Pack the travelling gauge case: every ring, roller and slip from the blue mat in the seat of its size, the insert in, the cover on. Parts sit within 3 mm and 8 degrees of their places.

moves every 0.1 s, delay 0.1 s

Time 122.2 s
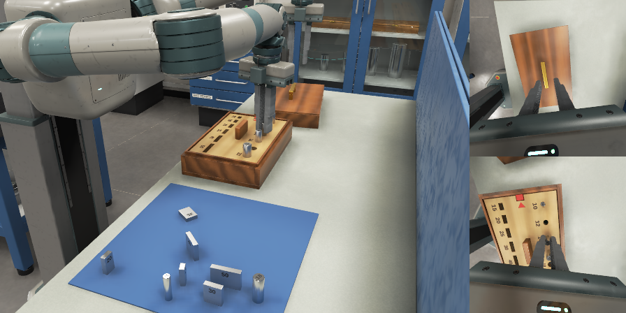C527 R521608489500600500581500441013e485536412 L552585572500600500597500477032e508532644

hold
hold
hold
R499500500500500500510
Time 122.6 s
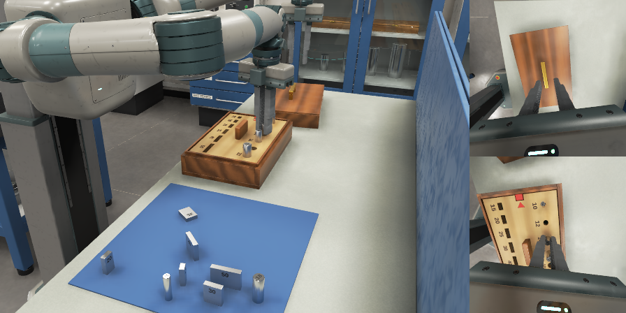C527 R521608489500600500581500441013e485536412 L552585572500600500597500477032e508532644

R499500500500500500508
R499498500
R499488499
R498476499
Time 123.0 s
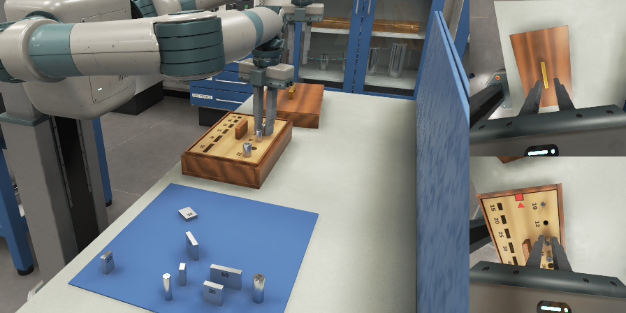C527 R521607489500600500581500441021e485536412 L552585572500600500597500477032e508532644

R498462496
R498454489500500500505
R497459472
R495471453
